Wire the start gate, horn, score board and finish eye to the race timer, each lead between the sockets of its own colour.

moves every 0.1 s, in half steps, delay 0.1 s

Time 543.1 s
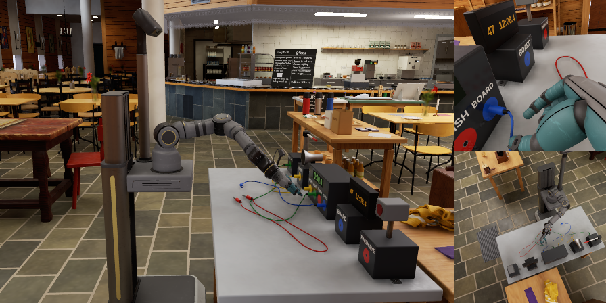C513 R571621620572567517507517402015t512520605i513559605m505536563e496566704

R406490639530504551500e439434593
R406494641525516544500e433464606
R406498643520534536500e422496623
R407500645513554531500e411528634
R407500647506568523500e398556637
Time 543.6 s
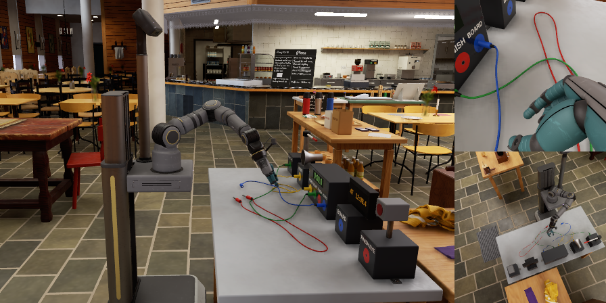C513 R552621648554581522488534407015t512520605i513559605m505536563e482559725

R407502647500578518500e391578626
R409504646491584513500e387592608
R411506646485588512500e390594586
R413510646477590512500e404596562
R415514644469588513500
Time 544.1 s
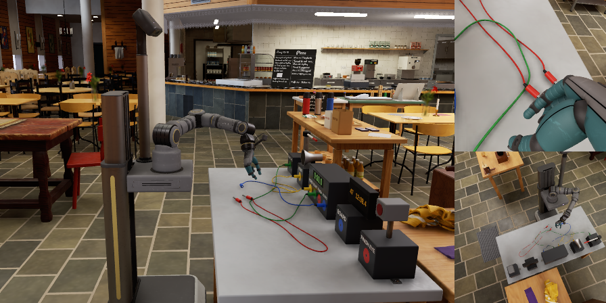C513 R534622676549587490438527427015t512520605i513559605m505536563e461575746

R418518639461586516500
R425520631460580520500
R439518607462566520500
R454514581470550517500
R473508549481530512500
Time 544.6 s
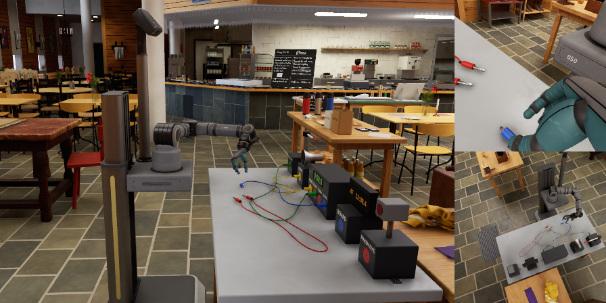C513 R520625698524583450408504462015t512520605i513559605m505536563e455586749

R487504526491516507500
R495502509
hold
hold
hold
hold
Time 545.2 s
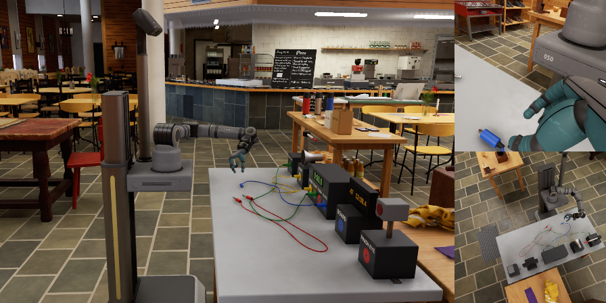C513 R518626701518582445405500469015t512520605i513559605m505536563e456587748

hold
R502500498
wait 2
R505510487
R509522475e512516495
R516542458e521526490
R519556448e529534485
R517562452
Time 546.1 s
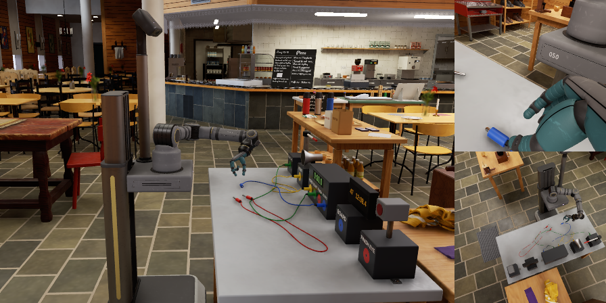C513 R519631697518582445405500469015t512520605i513559605m505536563e459590747

R514560460
R507548475
R505532485
R501518494502500500500
hold
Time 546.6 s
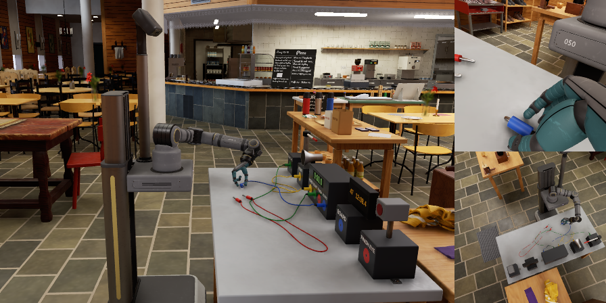C513 R521640692518582445405500469015t512520605i513559605m505536563e461594745

hold
hold
Rt500505500i500497500
Rt500507500i500495500
Ri500494500
Rt499506500i500494500
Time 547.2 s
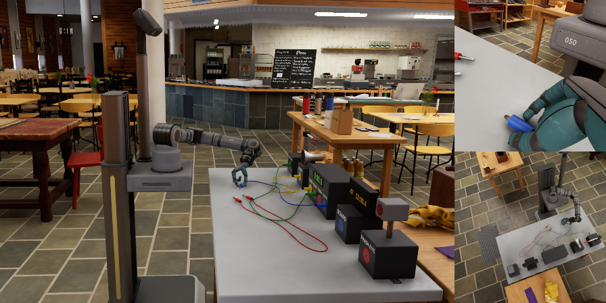C513 R521640692518582446405500469009t514525605i513556606m505536563e461594745

Rt499506500i500493500
Rt499506499i500492499
Rt499506499i500491499
Rt500505498i501492497
Rt501513496i502485495m500500498
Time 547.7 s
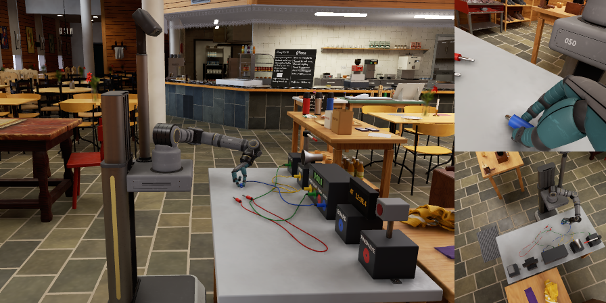C513 R521640691518582446405500469002t513529605i513552607m505536563e461594745

Rt502520492i504479491m500500497
Rt502521491i504478490
Rt502521491i504478491m500500497
hold
Rm500500497
